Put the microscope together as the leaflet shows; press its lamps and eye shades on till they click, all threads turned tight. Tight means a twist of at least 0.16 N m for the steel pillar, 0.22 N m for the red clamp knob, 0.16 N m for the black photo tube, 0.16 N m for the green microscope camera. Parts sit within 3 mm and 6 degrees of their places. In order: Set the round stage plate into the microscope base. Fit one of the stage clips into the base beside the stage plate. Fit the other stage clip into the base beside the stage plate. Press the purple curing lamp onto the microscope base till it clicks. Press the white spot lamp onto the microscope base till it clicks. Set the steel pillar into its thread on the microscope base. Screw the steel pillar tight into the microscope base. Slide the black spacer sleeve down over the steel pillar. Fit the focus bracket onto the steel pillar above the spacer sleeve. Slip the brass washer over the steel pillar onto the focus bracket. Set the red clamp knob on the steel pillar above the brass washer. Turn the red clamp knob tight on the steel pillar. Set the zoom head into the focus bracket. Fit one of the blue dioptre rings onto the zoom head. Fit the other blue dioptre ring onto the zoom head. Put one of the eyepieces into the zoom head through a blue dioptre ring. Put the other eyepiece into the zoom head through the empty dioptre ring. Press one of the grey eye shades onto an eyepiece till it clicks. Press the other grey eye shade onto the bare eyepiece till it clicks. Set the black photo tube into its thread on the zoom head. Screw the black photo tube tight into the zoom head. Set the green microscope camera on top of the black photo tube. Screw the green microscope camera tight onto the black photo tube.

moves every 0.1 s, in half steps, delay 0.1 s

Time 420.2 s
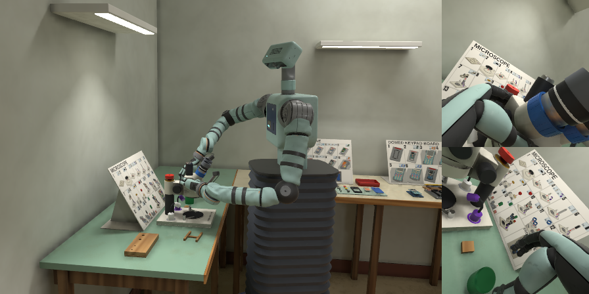C510 R463634715500600500408500460062t512502604i520577605m505577605e515557784 L472613650499513599599513499072t512504605i520418606m505421607e566605589

R502542501500498500500
R502522501
hold
hold
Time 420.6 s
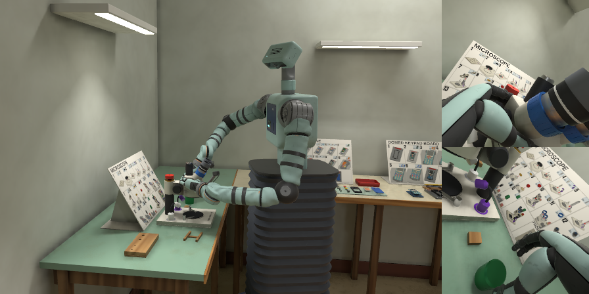C510 R463640715500600500409500460062t512502604i520577605m505577605e516561782 L472613650499513599599513499072t512504605i520418606m505421607e566605589

hold
hold
hold
R502496496
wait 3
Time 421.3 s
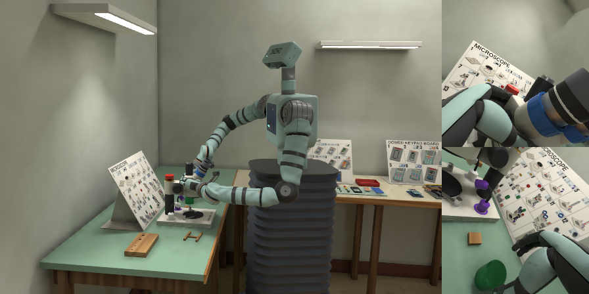C510 R463640714500600500408500460062t512502604i520577605m505577605e515561782 L472613650499513599599513499072t512504605i520418606m505421607e566605589

R502514501
R502532501
R503538499
R502536501
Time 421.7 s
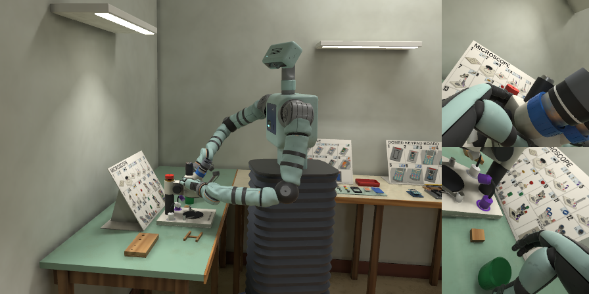C510 R463646715500600500409500460062t512502604i520577605m505577605e516565780 L472613650499513599599513499072t512504605i520418606m505421607e566605589

R502532501
R502526501
R503514499
hold
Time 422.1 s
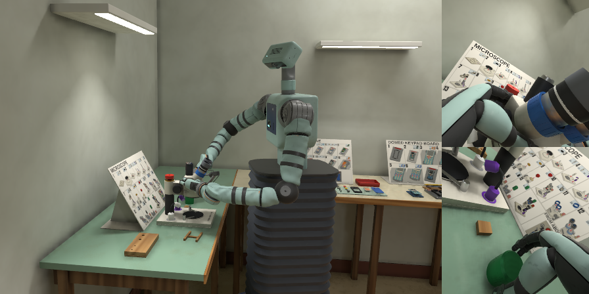C510 R463652715500600500409500460062t512502604i520577605m505577605e517569778 L472613650499513599599513499072t512504605i520418606m505421607e566605589

hold
Rt500504500i500496500m500497500
Rt500506500i500494500m500495500
Ri500494500m500495500
Rt500505500i500494500m500495500
Rt500505500i500495500m500495500
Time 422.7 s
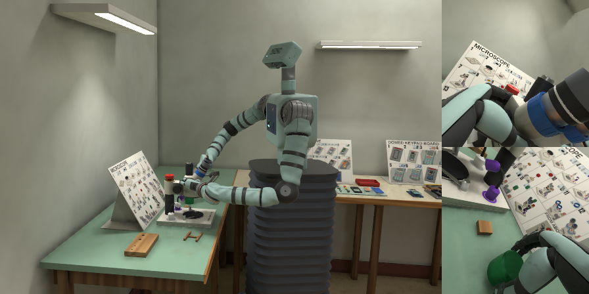C510 R463652715500600500408500460051t512508604i520571605m505572605e517569778 L472613650499513599599513499072t512504605i520418606m505421607e566605589

Rt500505500i500495500m500495500
Rt500504500i500495500m500495500
Rt500504500i499500500m500495500
Rt500499500i500501500m500495500
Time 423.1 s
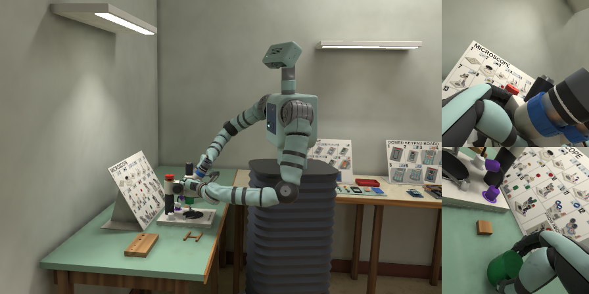C510 R463652715500600500408500460042t512511604i520567605m505565606e517569778 L472613650499513599599513499072t512504605i520418606m505421607e566605589

Rt501505500i500497500m500498500
Rt501516498i499491499m500494498
Rt502526494i499487498m500489496
Rt502528493i499487498m500488496
Rt502528492i499485497m500486496
R503494499
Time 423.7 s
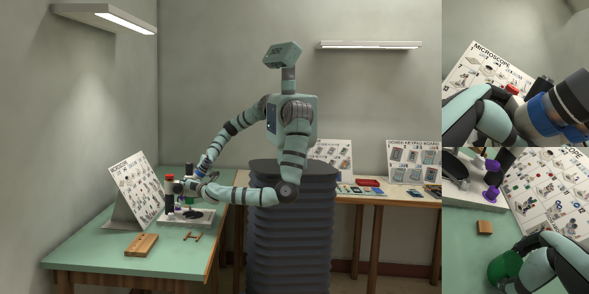C510 R463652715500600500408500460039t513514604i521565605m505565605e517569778 L472613650499513599599513500072t512504605i520418606m505421607e566605589

R503478499i498485497
R503462499e491474509
R500458500
R503464499
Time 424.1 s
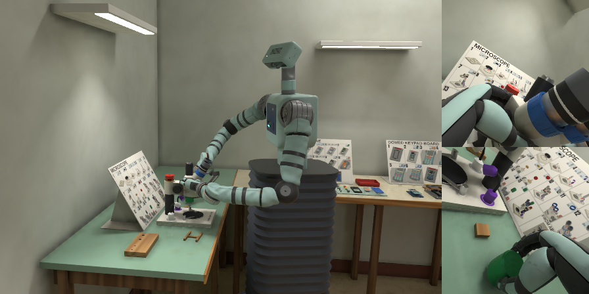C510 R463647715500600500408500460038t512514604i521565605m505565605e516565780 L472613650499513599599513499072t512504605i519418606m505421607e566605589

R503478499
hold
hold
hold
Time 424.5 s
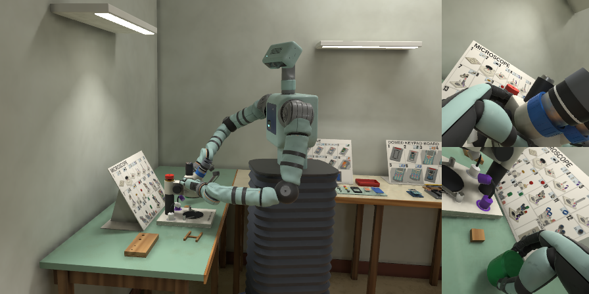C510 R463644715500600500408500460038t512514604i521565605m505565605e516564781 L472613650499513599599513500072t512504605i520418606m505421607e566605589

R504472497502496501500
R503444495502494501500
R502422486500490500500
R503406475500486500500
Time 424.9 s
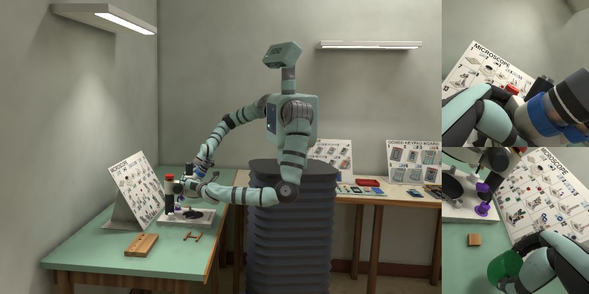C510 R463634713500600500411500455038t512514604i521565605m505565605e514557783 L472613650499513599599513500072t512504605i520418606m505421607e566605589

R504396462500484500500e473432501
R505394452498480499500
R506398441500478500500
R507402433500478500500
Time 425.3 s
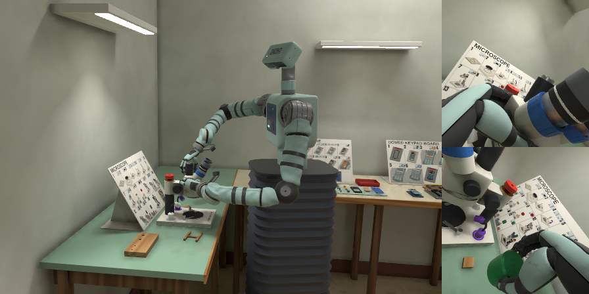C510 R464609701499600500419499441038t512514604i521565605m505565605e509543782 L472613650499513599599513500072t512504605i520418606m505421607e566605589

R508408426501476498500
R508412422501476498500
R508416417498478499500
R508422413498478499500
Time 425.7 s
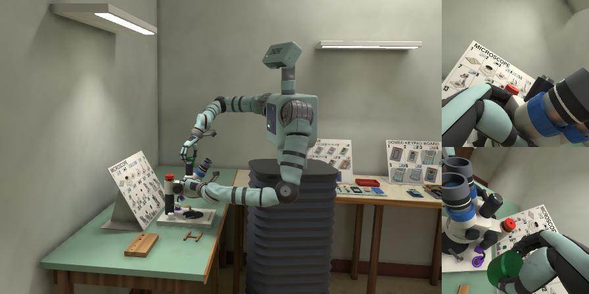C510 R465593686500600500429500430038t512514604i521565605m505565605e500533773 L472613650499513599599513500072t512504605i520418606m505421607e566605589

R508426411500478500500
R509432409500480500500
R508444411500484500500
R510458418497486501500e476480429
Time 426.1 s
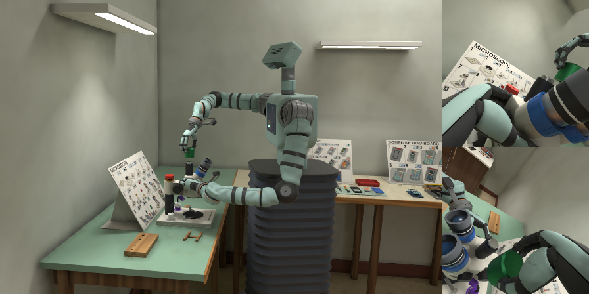C510 R467579666500600501440501420038t512514604i521565605m505565605e493526757 L472613650499513599599513500072t512504605i520418606m505421607e566605589

R509486438497490501500e483494446
R505512460499494502500
R502524481499496502500
R502524496
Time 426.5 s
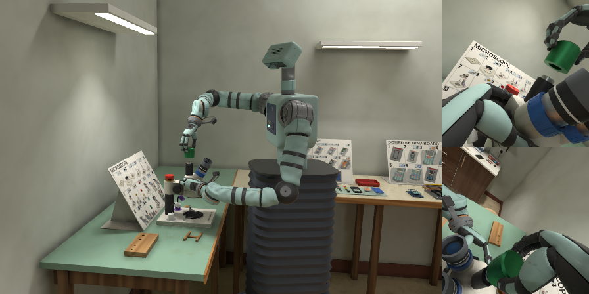C510 R467580656499600500445500416038t512514604i521565605m505565605e490527748 L472614650499513599599513499072t512504605i520418606m505421607e566605589

R504514502
hold
hold
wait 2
Rt503527493
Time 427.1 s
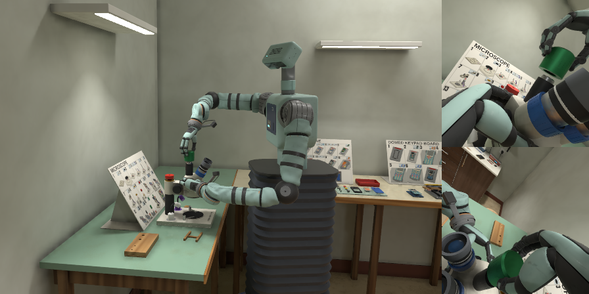C510 R468583656499600500445500416038t512514604i521565605m505565605e490528748 L472613650499513599599513499072t512504605i520418606m505421607e566605589

R504496502
hold
hold
R504498502
R503500504
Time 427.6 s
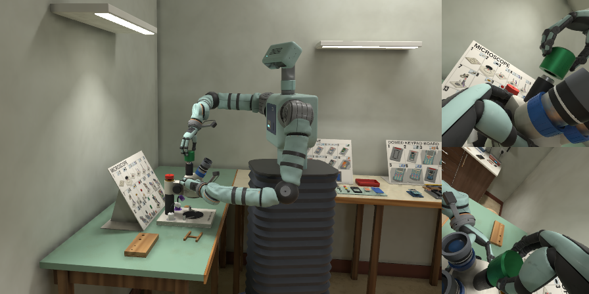C510 R468583656499600500445500416038t513514604i521565605m505564605e490528749 L472613650499513599599513499072t512504605i520418606m505421607e566605589

R501500503
R501500503499500497500
R503502504
R503504504
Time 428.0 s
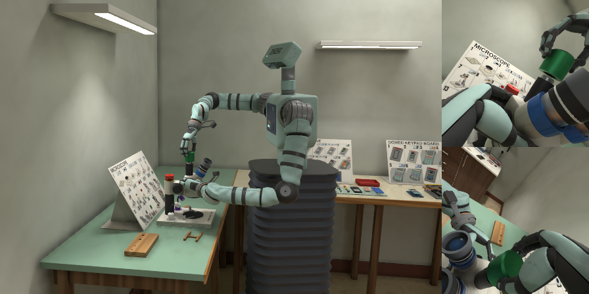C510 R468584657501600500445500416038t513514604i521565605m505564605e490529749 L472614650499513599599513499072t512504605i520418606m505421607e566605589

R504506502
R502508501
R502508501
R502506501
